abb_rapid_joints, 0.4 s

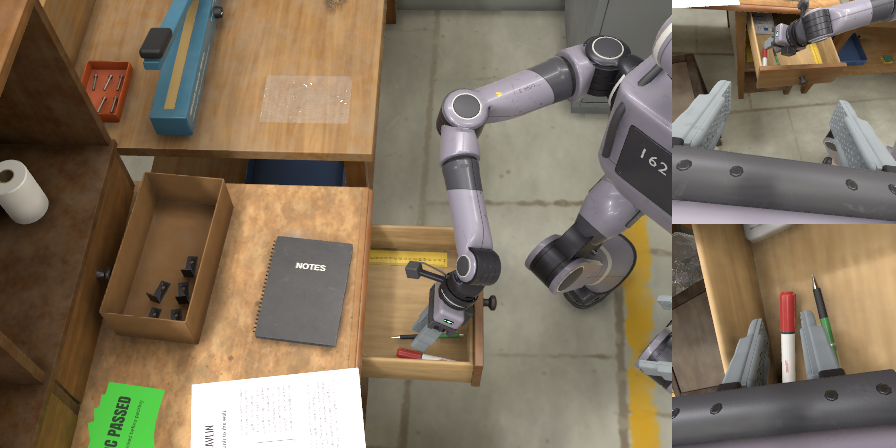R joints 94 20 -103 77 -116 70 115, 619 -141 68, 52 -13 -85, -68 -66 -32, 32. L joints 82 46 -31 98 -74 90 -5, 457 184 382, 32 -76 -57, -90 -44 8, 94. Torso joints 128. Camera 1052 310 1534, -28 -44 -86, -76 64 -8
T_ROB_R: MoveAbsJ [93.9,20.4,-103.0,77.1,-115.9,70.4,114.8], vmax, fine, tool0;
T_ROB_R: g_MoveTo 32.4;
T_ROB_L: MoveAbsJ [82.2,45.8,-30.8,97.6,-74.2,89.6,-4.6], vmax, fine, tool0;
T_ROB_L: g_MoveTo 94.0;
Set_torso [128.4];

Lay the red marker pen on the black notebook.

T_ROB_R: MoveAbsJ [90.1,18.2,-103.8,71.2,-117.8,66.6,113.4], vmax, fine, tool0;
